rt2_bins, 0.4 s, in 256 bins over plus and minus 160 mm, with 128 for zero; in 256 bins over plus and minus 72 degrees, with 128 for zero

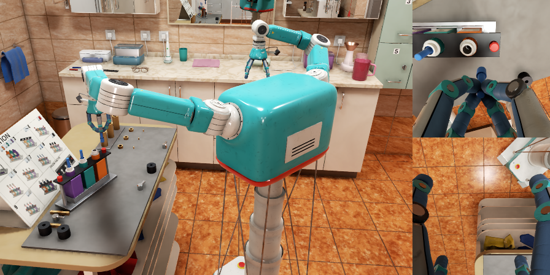R 391 -297 319, 0 0 -100, 0 100 0, 126, tips 0 -73 123, 72 0 123, 0 72 123, -72 0 123. L 440 496 247, -1 1 -100, 93 -38 -1, 4, tips 0 9 122, 10 0 123, 0 -8 123, -8 0 123. Base. Camera -778 969 868, 69 -56 -47, -63 -78 0

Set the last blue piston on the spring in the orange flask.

0 128 127 128 128 128 128 0 128 128 128 128 128 128 128 128 128 128 128 128 130 128 128 128 128 128 255 128 128 128 128 128 128 128 128 128 128 128 128 129 127 129
